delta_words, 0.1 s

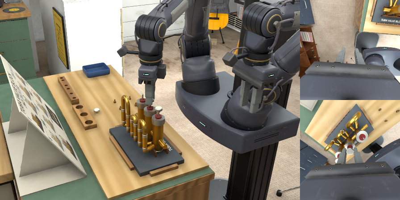R 4 534 981, 0 100 0, 22 0 98, 23. L 259 459 813, 0 100 0, -44 0 90, 29. Base. Camera 1583, 0 48 88, 100 -1 0

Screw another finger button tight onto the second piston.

R right 0 cw 27 close 6 L right 0 tipaway 0
